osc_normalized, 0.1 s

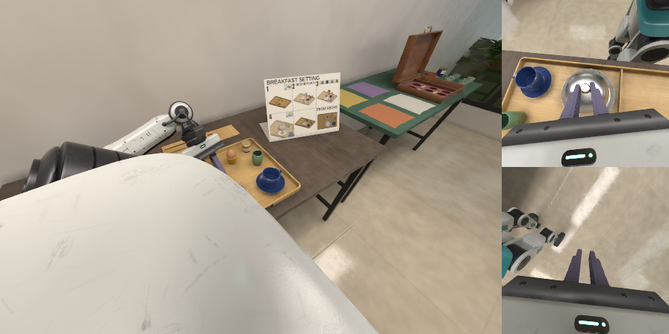R 289 -391 1009, 0 0 -100, 44 -90 0, 18. L 243 398 918, 13 -56 -82, -98 -22 0, 23. Base. Head 54 46. Camera 117 66 1368, 41 57 -72, 81 -58 0

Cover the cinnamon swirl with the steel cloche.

[0.000, 0.000, 0.000, 0.000, 0.000, 0.000, 0.71, 0.000, 0.000, -0.008, 0.000, 0.000, 0.000, 1.00, 0.000, 0.000, 0.000, 0.000, 0.000]
